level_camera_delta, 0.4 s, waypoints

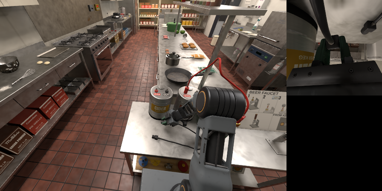R 155 660 449, -54 82 19, -9 17 -98, 24. Base. Camera 1528, 0 67 74, 100 0 0

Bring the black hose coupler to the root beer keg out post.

R559389503521468457476 B500500500
